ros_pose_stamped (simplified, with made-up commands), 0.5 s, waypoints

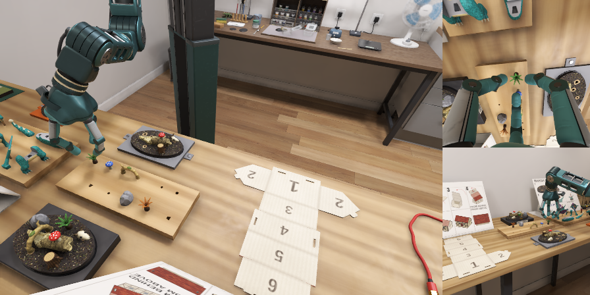R 340 350 77, 0 0 -100, -100 -1 0, 37, tips 0 -27 153, 23 13 153, -23 13 153. Base. Camera 307 887 477, -42 -62 -66, -85 52 5
pose: {position: {x: 0.3400, y: 0.3500, z: 0.0771}, orientation: {x: -0.709, y: 0.705, z: 0.001, w: 0.002}}
gripper: {position: 0.0369}
thumb: {thumb_x: 0.0000, thumb_y: -0.0270, thumb_z: 0.1527}
index: {index_x: 0.0229, index_y: 0.0132, index_z: 0.1525}
middle: {middle_x: -0.0232, middle_y: 0.0134, middle_z: 0.1529}
base: {forward: 0.0000, left: 0.0000, turn_left: 0.000}

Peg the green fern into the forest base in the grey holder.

pose: {position: {x: 0.3405, y: 0.3503, z: 0.0537}, orientation: {x: -0.710, y: 0.705, z: 0.001, w: 0.001}}
gripper: {position: 0.0370}
index: {index_x: 0.0228, index_y: 0.0137, index_z: 0.1525}
middle: {middle_x: -0.0230, middle_y: 0.0138, middle_z: 0.1528}
base: {forward: 0.0002, left: 0.0000, turn_left: 0.000}
